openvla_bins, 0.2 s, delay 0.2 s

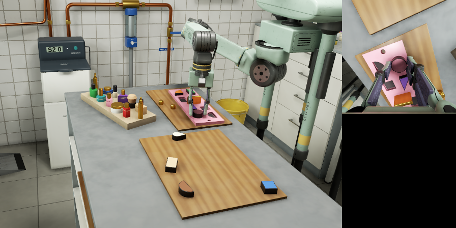R 98 -18 1261, -5 91 41, -100 -6 3, 37. Base. Camera 545, 5 -91 -41

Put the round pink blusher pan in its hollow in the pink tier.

128 130 129 128 128 128 59 128 128 128
